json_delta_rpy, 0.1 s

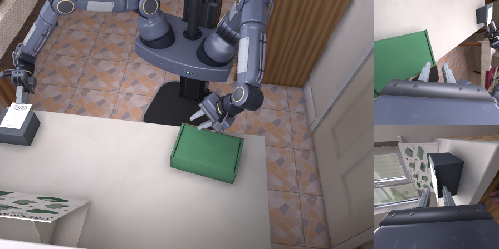R 634 -458 836, 85 49 -17, -15 -9 -99, 30. L 532 217 959, 4 -59 -81, -23 -79 56, 30. Base. Camera 1107 352 1790, -54 -16 -82, -36 93 5

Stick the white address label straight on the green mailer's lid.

{"right": {"position": {"x": 0.8, "y": 0.3, "z": 0.0}, "grip": 0.00}}
